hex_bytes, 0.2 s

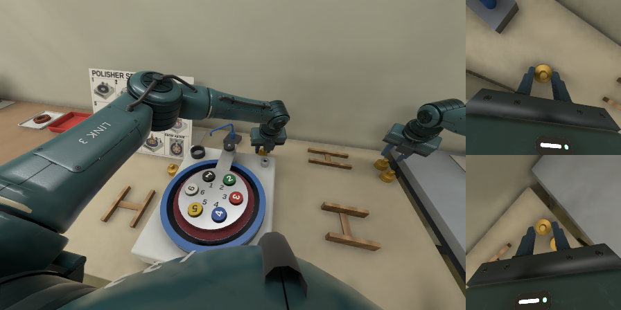R 555 419 419, 23 94 25, 73 0 -68, 34. L 115 447 476, -1 94 34, 100 -1 5, 34. Base. Head 12 45. Camera 1267, 0 71 71, 100 0 0

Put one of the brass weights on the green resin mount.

800800800800800800B0E7FE80380C800800800B02800800800800800
